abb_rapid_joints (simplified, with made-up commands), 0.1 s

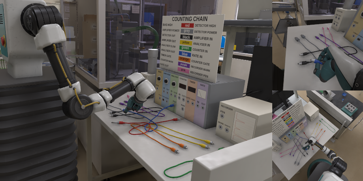R joints 8 16 102 62 -91 -20, 398 -155 830, -36 39 -85, 74 68 0, 0, tips 18 39 105, 18 62 107, 6 45 63, -10 43 56, -22 42 51. Torso joints 380. Base. Camera -262 -1063 1266, 60 75 -27, 79 -62 3
MoveAbsJ [8.4,16.4,101.8,62.2,-91.3,-20.0], v10, fine, tool0;
g_MoveTo 0.0;
Set_thumb [18.0,38.9,105.2];
Set_index [17.9,62.3,106.9];
Set_middle [6.4,45.3,62.8];
Set_ring [-10.1,42.5,55.9];
Set_little [-21.8,41.6,51.1];
Set_torso [380.1];
Set_base [0.0,0.0,0.0];

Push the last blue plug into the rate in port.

MoveAbsJ [10.8,19.3,106.6,64.8,-94.7,-11.6], v300, fine, tool0;
Set_thumb [18.0,41.9,103.2];
Set_index [18.9,58.3,104.9];
Set_middle [6.5,45.3,61.8];
Set_ring [-10.3,42.8,55.6];
Set_little [-21.8,41.6,50.4];
Set_base [0.0,0.2,0.0];
